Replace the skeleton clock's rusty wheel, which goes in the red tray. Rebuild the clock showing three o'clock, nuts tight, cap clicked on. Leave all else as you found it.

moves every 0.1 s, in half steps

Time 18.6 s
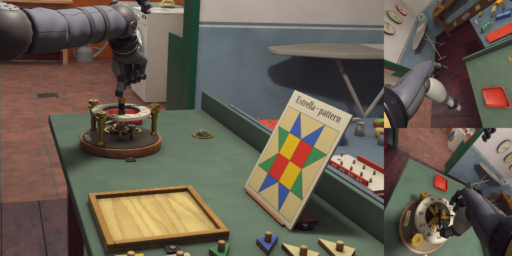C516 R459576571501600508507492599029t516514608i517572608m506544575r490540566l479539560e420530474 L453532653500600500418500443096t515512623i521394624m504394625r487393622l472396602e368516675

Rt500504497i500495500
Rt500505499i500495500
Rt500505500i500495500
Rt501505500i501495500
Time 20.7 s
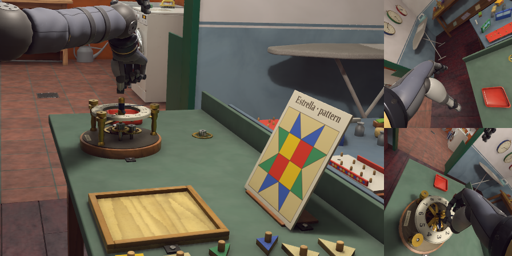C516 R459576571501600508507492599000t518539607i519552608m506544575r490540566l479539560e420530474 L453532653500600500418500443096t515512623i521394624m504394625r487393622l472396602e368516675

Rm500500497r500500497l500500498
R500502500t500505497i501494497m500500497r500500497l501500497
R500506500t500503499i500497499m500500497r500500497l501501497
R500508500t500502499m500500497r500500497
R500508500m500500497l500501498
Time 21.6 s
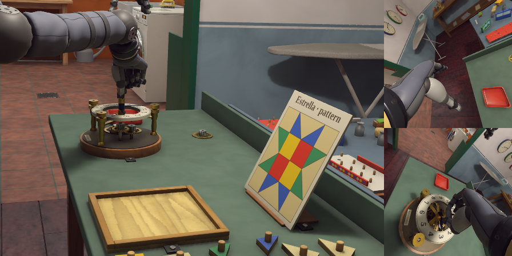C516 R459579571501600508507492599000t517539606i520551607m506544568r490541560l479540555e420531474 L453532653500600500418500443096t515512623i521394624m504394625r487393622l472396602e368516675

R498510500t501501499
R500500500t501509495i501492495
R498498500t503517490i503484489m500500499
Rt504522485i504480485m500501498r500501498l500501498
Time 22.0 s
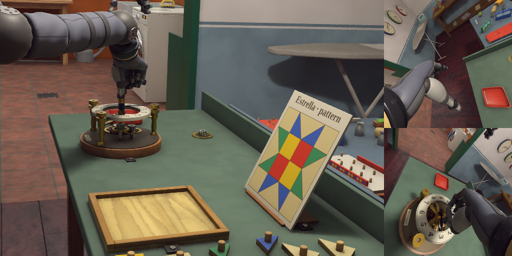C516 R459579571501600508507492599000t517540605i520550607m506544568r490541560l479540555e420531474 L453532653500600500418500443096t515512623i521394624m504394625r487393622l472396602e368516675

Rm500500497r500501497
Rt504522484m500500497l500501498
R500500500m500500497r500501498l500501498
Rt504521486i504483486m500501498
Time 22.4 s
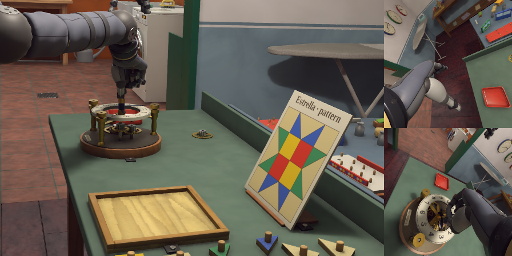C516 R459579571501600508507492599000t517540606i520550607m506544564r490542557l478542552e420531474 L453532653500600500418500443096t515512623i521394624m504394625r487393622l472396602e368516675

Rt504520487i504484487l500500499
R500498500t502511493i502492492m500500502r500499502l501499501
R500496500t501497498i499507498m500499507r500497504l501498505
Rt500487501i498517500m500499509r500499505l501498507
Ri498516502r500499504
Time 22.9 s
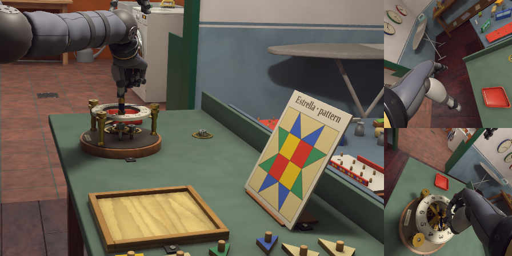C516 R459579571501600508507492599000t518538605i519556606m506543569r490540561l479540556e420531474 L453532653500600500418500443096t515512623i521394624m504394625r487393622l472396602e368516675

Rt499488503i498512502m500500505l500499504
Rt500494500r500500502l500500502
R500502500r500500502l500500501
R500506502t500499499
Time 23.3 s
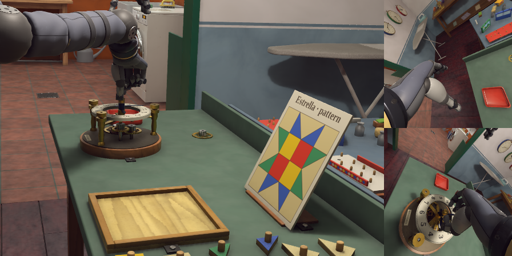C516 R459579571501600508507492599015t517526607i517568608m506543574r490540564l479539559e420531474 L453532653500600500418500443096t515512623i521394624m504394625r487393622l472396602e368516675

R498512502r500500502
R496516500
R498518500
R500516500
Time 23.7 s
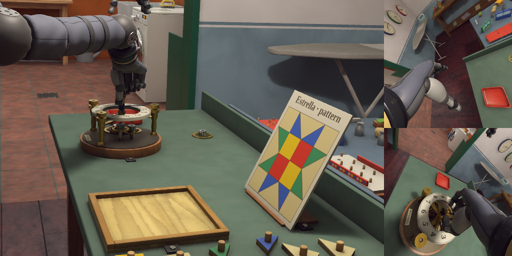C516 R458582571501600508507492599015t517526606i517568608m506543574r490540566l479539559e420532474 L453532653500600500418500443096t515512623i521394624m504394625r487393622l472396602e368516675

R500510500
hold
hold
Rt500501500i500499500
Rt501505500i501495500
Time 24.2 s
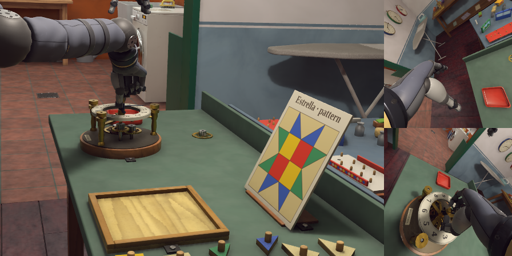C516 R458583571501600508507492599014t517526606i517568608m506543574r490540566l479539559e420533474 L453532653500600500418500443096t515512623i521394624m504394625r487393622l472396602e368516675

hold
Rt500504500i500495500
Ri500495500
Rt500501500i501495500
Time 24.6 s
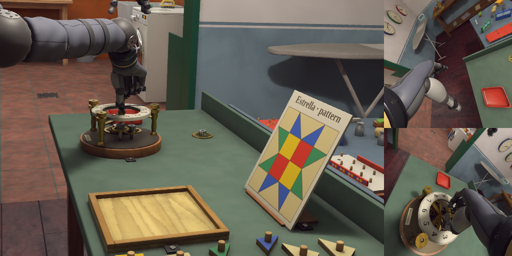C516 R458583571501600508507492599006t517531606i518561608m506543574r490540566l479539559e420533474 L453532653500600500418500443096t515512623i521394624m504394625r487393622l472396602e368516675

Rt500502500i501495500
Rt500503500i501495500
Rt500504500i499500500
Rt500503498i500495497m500500499
Rt501512493i502487492m500500497r500500498l500500498
Rt502519488i504480486r500500497
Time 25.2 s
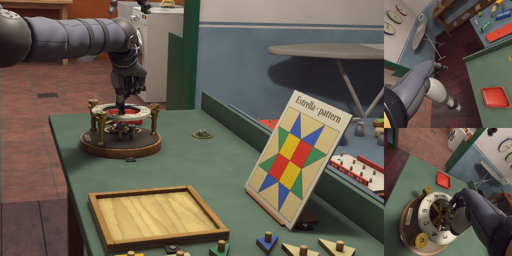C516 R458583571501600508507492599003t517533606i518558608m506544573r490540565l479539559e420533474 L453532653500600500418500443096t515512623i521394624m504394625r487393622l472396602e368516675

Rt503521487i505479485m500500497l501500497
Rt503522486i505478485m500500497r500500497
Rm500500497r500500497l501501498
Rm500500497l500500498
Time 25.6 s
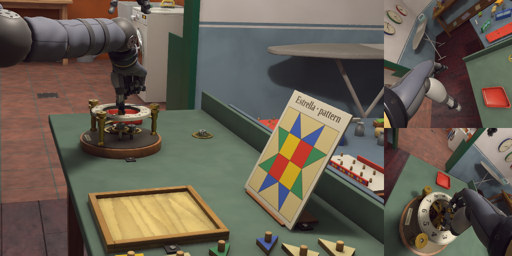C516 R459583571501600508507492599002t518533607i519558608m506544569r491540562l479540556e420533474 L453532653500600500418500443096t515512623i521394624m504394625r487393622l472396602e368516675

Rm500500497r499500497l500500498
hold
R498500500m500500497r500501497l500501498
R498496500
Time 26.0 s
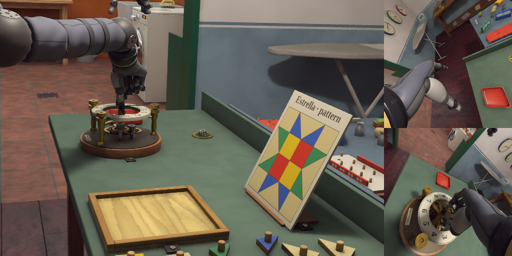C516 R459583571501600508507492599002t518534607i518558609m506544566r490541558l479540553e420533474 L453532653500600500418500443096t515512623i521394624m504394625r487393622l472396602e368516675

R500494500
R500490500502500500500t503522485i505478484m500501498r499501498l500501498
R498488500
R498486500
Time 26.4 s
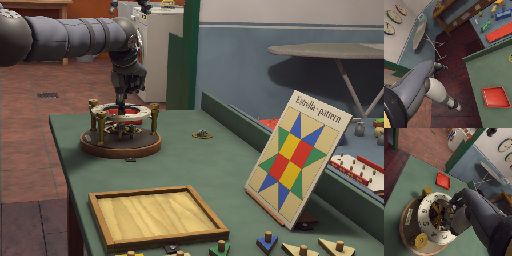C516 R458583571500600508507492599002t518534607i518557609m506545563r490542556l478541551e420532474 L453532653500600500418500443096t515512623i521394624m504394625r487393622l472396602e368516675

R500484500i505478483m500501499r500502499
R500482500
R498490500
hold
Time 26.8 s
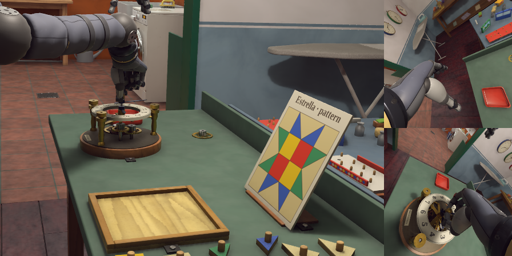C516 R459580571501600509507491599003t518533607i518557609m506545563r490543556l478541551e420532474 L453532653500600500418500443096t515512623i521394624m504394625r487393622l472396602e368516675

hold
hold
R498500500t502521485i504480484
R498502502t502517489i504483488
Rt501515491i503485490
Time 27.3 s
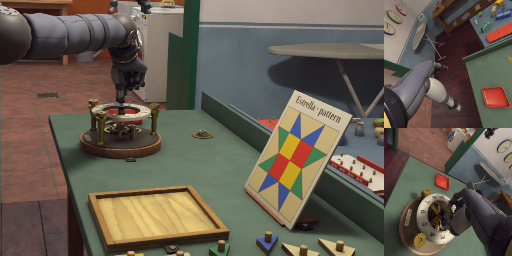C516 R459581571501600509507491599003t518533607i519557609m506545563r490543556l478541551e420532474 L453532653500600500418500443096t515512623i521394624m504394625r487393622l472396602e368516675

Rt501513492i502487491
Rt501511493i503488492
Ri501489493
R498500500t502509495i498490493
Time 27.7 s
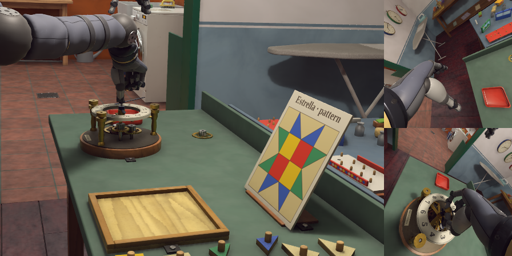C516 R458581571501600509507491599002t516534606i523557609m506545563r490543556l478541551e420532474 L453532653500600500418500443096t515512623i521394624m504394625r487393622l472396602e368516675

Ri497491494
Rt502508496
hold
Ri502491494
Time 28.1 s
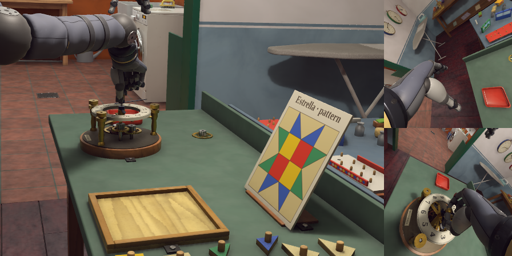C516 R458581571501600509507491599003t517533607i518558609m506545563r490543556l478541551e420532474 L453532653500600500418500443096t515512623i521394624m504394625r487393622l472396602e368516675

hold
Rt501507496i501492495
R500496500
R500494500t501506497i501493496
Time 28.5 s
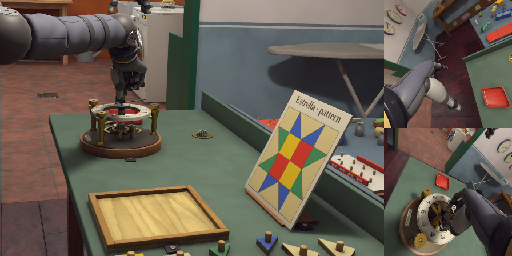C516 R458581571501600509507491599003t518533607i518558608m506545563r490543556l478541551e420532474 L453532653500600500418500443096t515512623i521394624m504394625r487393622l472396602e368516675

R500494502
Rt500505497i501494497
hold
hold
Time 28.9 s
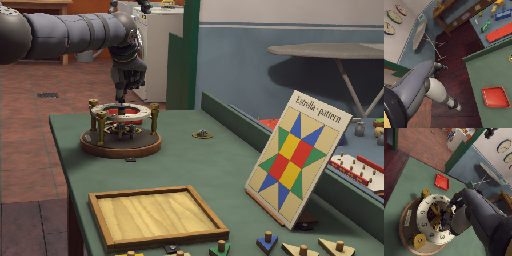C516 R458580571501600509507491599003t518533606i518557608m506545563r490543556l478541551e420532474 L453532653500600500418500443096t515512623i521394624m504394625r487393622l472396602e368516675

hold
hold
hold
R500494498t501506497i502493496
R500490500
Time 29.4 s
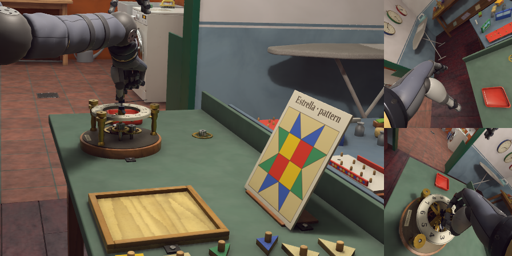C516 R458580571501600509507491599003t518533606i518557608m506545563r490543556l478541551e420531474 L453532653500600500418500443096t515512623i521394624m504394625r487393622l472396602e368516675

R500488500
R500488500
hold
hold
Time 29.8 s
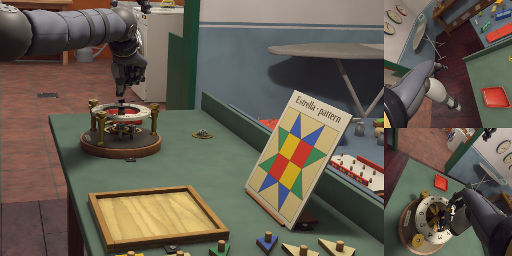C516 R459577571501600509507491599003t518534606i520557608m506545563r490543556l478541551e420531474 L453532653500600500418500443096t515512623i521394624m504394625r487393622l472396602e368516675

R498500500
hold
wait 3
R493492507
R480486516500498500500
